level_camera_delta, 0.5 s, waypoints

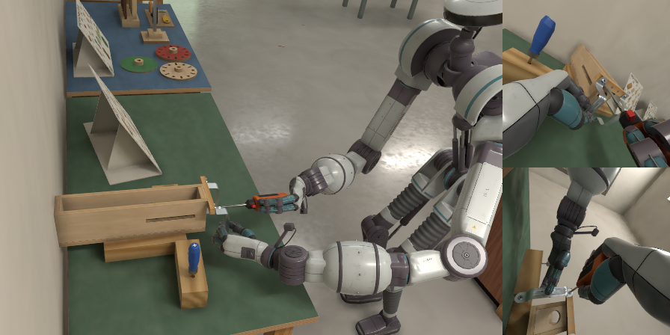R 148 920 1054, -96 5 -28, 23 -49 -84, 35, tips 21 32 153, 30 88 154, 6 88 154. L 55 993 1017, -32 29 90, 94 2 33, 1, tips 22 -46 153, 30 -68 155, 7 -68 155. Base. Camera 1888, 8 60 80, 99 -13 0

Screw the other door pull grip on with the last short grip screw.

R493501500500500500485t504537486i500473492m500488497 L500500500500500500499t503476491i499516494m500508496 B500500500
